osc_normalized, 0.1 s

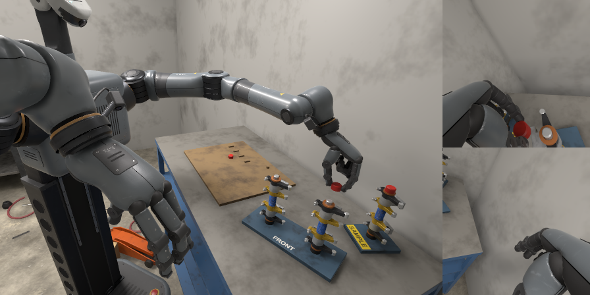R 548 -257 332, 0 0 -100, 100 0 0, 96, tips 17 -13 122, 29 106 123, 6 107 125, -18 107 121. L 796 177 230, -3 -16 -99, -100 -3 3, 9, tips 16 -30 123, 25 -65 125, 6 -45 63, -14 -43 56. Base. Camera 743 -440 586, -38 81 -44, 90 44 3

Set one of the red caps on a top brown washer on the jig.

[0.000, 0.000, 0.000, 0.000, 0.000, 0.000, -1.00, 0.000, 0.000, 0.000, 0.000, 0.000, 0.000, 0.000, 0.000, 0.000, 0.000, 0.000, 0.000, 0.000, -0.006, 0.001, 0.000, 0.000, 0.000, 1.00, 0.000, 0.000, 0.000, 0.000, 0.000, 0.000, 0.000, 0.000, 0.000, 0.000, 0.000, 0.000, 0.000, 0.000, 0.000]
